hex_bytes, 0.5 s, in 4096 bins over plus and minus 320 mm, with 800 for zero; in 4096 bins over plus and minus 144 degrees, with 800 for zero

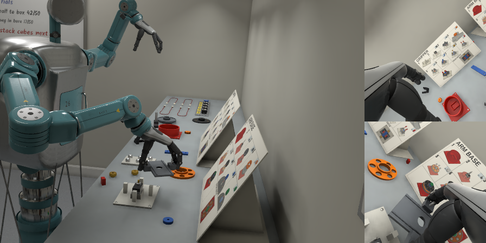R -43 419 1076, 5 100 2, 95 -5 32, 96, tips 15 -14 122, 21 104 124, 4 103 125. L -162 103 1771, 0 100 0, -99 0 11, 96, tips 15 12 123, 21 -106 124, 4 -106 125. Base. Camera 533, 2 24 97, 100 -7 0

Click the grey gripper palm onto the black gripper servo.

83B7967FD80481F58B18B800800800800800800800800800800800800800800800000800800800800800800800800800800800800
